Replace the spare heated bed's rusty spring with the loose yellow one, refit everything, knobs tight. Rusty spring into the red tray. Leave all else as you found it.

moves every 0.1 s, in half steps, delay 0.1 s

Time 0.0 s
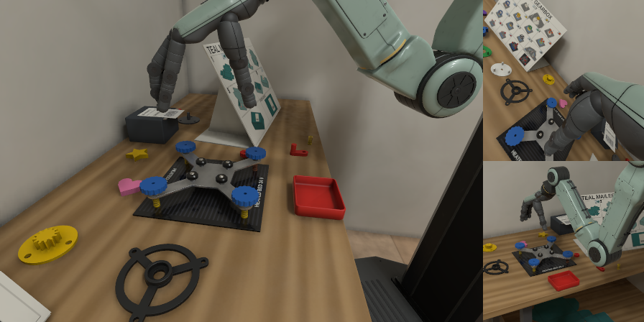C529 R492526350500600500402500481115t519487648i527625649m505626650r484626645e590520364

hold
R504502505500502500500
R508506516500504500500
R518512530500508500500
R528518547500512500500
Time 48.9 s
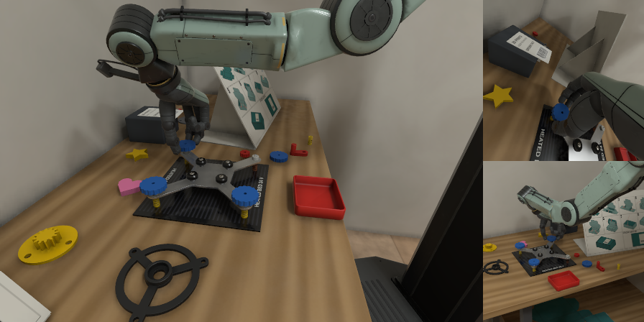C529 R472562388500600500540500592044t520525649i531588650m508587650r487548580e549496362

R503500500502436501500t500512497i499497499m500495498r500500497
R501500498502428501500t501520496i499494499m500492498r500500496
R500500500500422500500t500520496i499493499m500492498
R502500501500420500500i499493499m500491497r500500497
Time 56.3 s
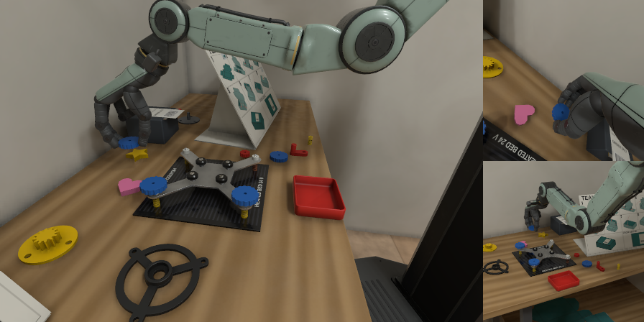C529 R443558378501600500400501508039t519526649i531583650m508585650r487552567e558503372

R498550499
R502544501499504502500
R502534501t503520495
R500526500
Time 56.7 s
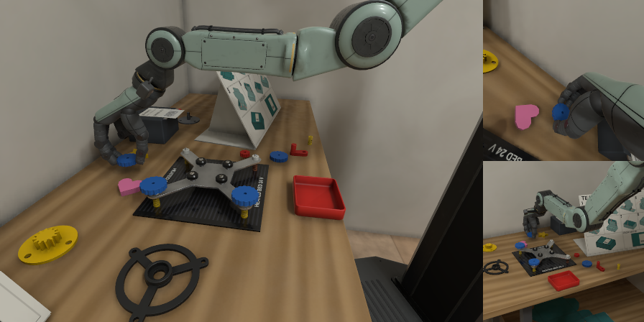C529 R441568377501600500401501512039t519526649i531583650m508585650r487552567e556502371

R500518500
R500512500
R500508500
hold
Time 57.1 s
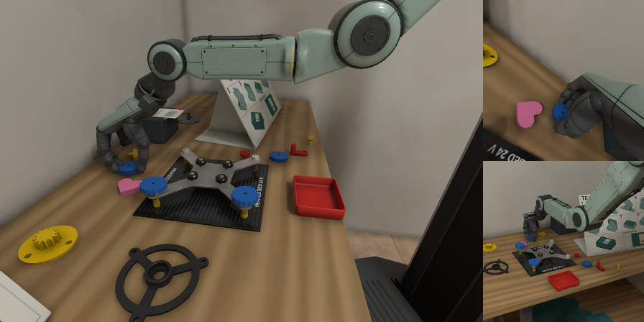C529 R441572377500600500401500513039t520527648i532584650m508585650r487552567e556502371

hold
hold
Rt503519496
Rt501509499i499495499m500496499
Rt499500500i500499500m500500501
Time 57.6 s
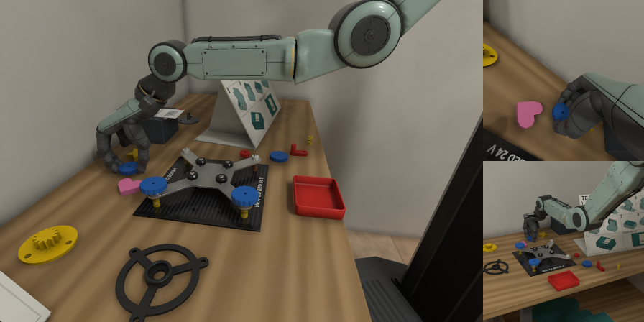C529 R441573377500600500401500513039t520526649i532583650m508585650r487552567e556502371

R502502501501500498500t499500500i500501500m500501500
Rt500500499
Rt501500500i500502500m500501500
R500502500t501499500i500502500m500502500
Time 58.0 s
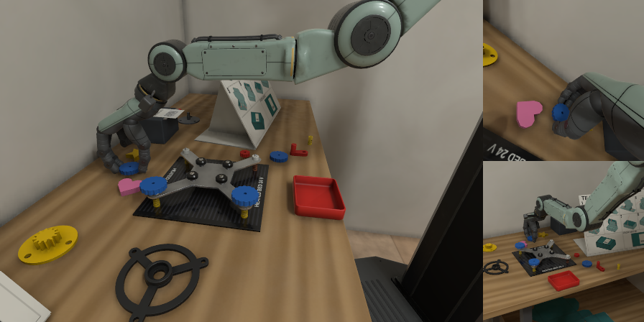C529 R441573377500600500401500513043t519524648i532584650m508587650r487552567e556502371

R500494500500508500500t500496500i500507500m500506500r500499501
R500482500500516500500t500492500i499513500m500510500r500498505
R498464499500528500500t500494500i499509500m500506500r500497508
R498450499500540500500t500497500i499504500r500497508
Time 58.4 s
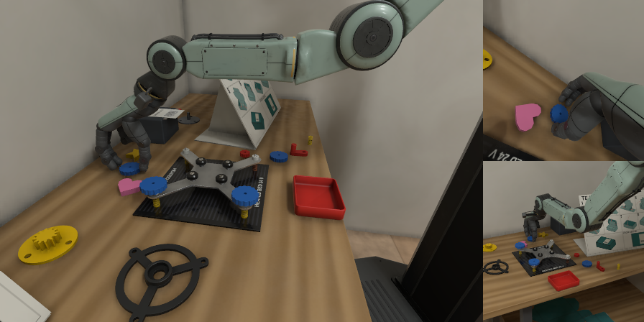C529 R441570377500600500402500521056t519519649i531594650m509594650r487551570e557502370

R501442496503552500500r500499506
R507438490501558498500i500499500r500500504
R519446474501562498500r500500503
R532460459501564498500
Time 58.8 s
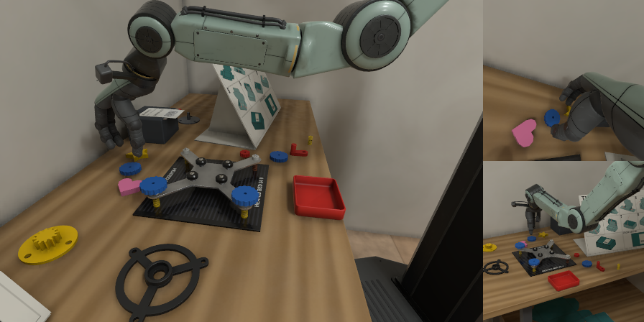C529 R442558376500600499418500558059t519517649i531595650m509595650r487549578e556502365

R546476439501566498500
R557488427501566498500
R562496419501566498500
R565500416501566498500
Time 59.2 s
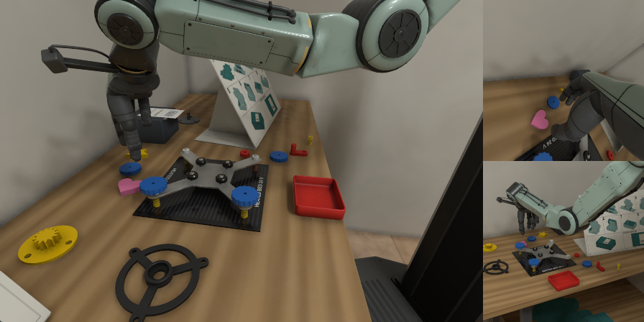C529 R451553365499600499451500587059t519517649i531595650m509595650r487548580e555501355

R559502424502558497500
R548504439501548496500
R533506457500532497500
R519506477500518497500
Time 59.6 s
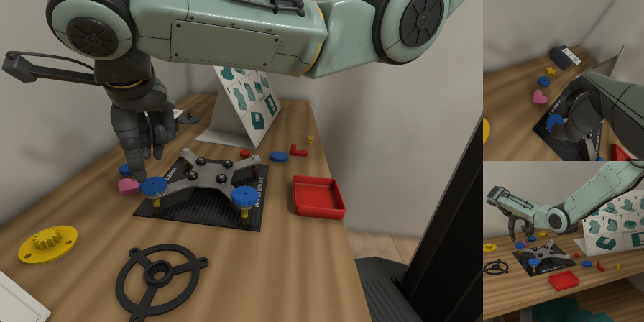C529 R465554348499600500495499600059t519517649i531595650m509595650r487548580e553497344

R507502490500508497500
R502500497
hold
hold
R500500500
